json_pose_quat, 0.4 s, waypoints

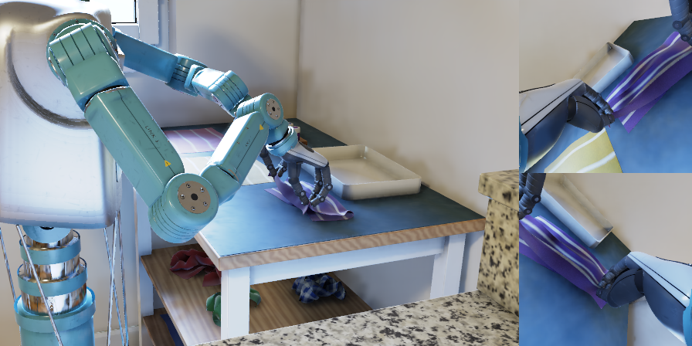R 516 -199 41, 5 0 -100, 100 3 5, 0, tips 16 42 122, 20 56 125, 5 56 124. L 510 -2 41, 3 0 -100, -100 -5 -3, 0, tips 16 -43 122, 20 -56 125, 4 -52 123. Base. Camera 34 -1385 508, 29 91 -31, 96 -29 2
{"right": {"position": [0.516, -0.199, 0.041], "rotation": [0.017, 0.697, 0.716, 0.018], "gripper": 0.000, "thumb": [0.016, 0.042, 0.122], "index": [0.020, 0.056, 0.125], "middle": [0.005, 0.056, 0.124]}, "left": {"position": [0.510, -0.002, 0.041], "rotation": [0.012, -0.726, 0.688, -0.010], "gripper": 0.000, "thumb": [0.016, -0.043, 0.122], "index": [0.020, -0.056, 0.125], "middle": [0.004, -0.052, 0.123]}, "base": [0.000, 0.000, 0.000]}

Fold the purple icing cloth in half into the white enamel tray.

{"right": {"position": [0.524, -0.196, 0.082], "rotation": [0.035, 0.691, 0.721, 0.036], "thumb": [0.018, 0.061, 0.114], "index": [0.020, 0.042, 0.118], "middle": [0.005, 0.051, 0.122]}, "left": {"position": [0.516, 0.002, 0.083], "rotation": [0.035, -0.722, 0.690, -0.031], "thumb": [0.018, -0.062, 0.114], "index": [0.019, -0.040, 0.118], "middle": [0.004, -0.048, 0.122]}}
